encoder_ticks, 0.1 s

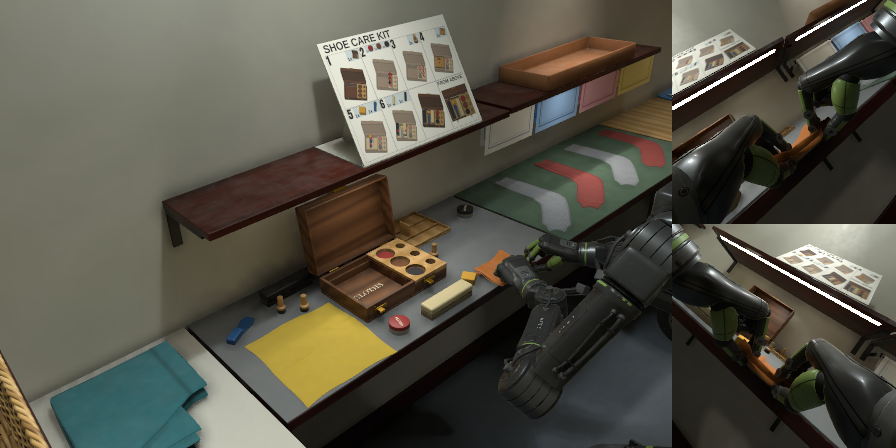R joints 9 31 -52 119 -39 -36 65, 439 -19 21, 64 32 -70, 63 30 71, 0, tips 19 34 124, 26 49 125, 5 45 124, -10 43 56, -22 42 51. L joints 19 43 -65 121 -44 -42 84, 441 55 19, 64 -31 -71, -64 29 -71, 0, tips 18 -36 124, 25 -50 126, 3 -44 124, -11 -43 56, -22 -42 51. Torso joints 375. Base. Camera -309 1176 913, 69 -54 -48, -64 -77 -6
2147,2404,1455,3407,1608,1642,2789,0,19,34,124,26,49,125,5,45,124,-10,43,56,-22,42,51,2268,2538,1312,3426,1545,1571,2999,0,18,-36,124,25,-50,126,3,-44,124,-11,-43,56,-22,-42,51,375,0,0,2048

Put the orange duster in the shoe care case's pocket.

2160,2406,1451,3415,1626,1627,2775,0,18,52,118,20,38,121,5,37,119,-10,44,55,-22,42,51,2280,2538,1311,3434,1568,1561,2982,0,18,-52,118,20,-38,120,5,-38,120,-11,-43,56,-21,-42,51,375,0,0,2048
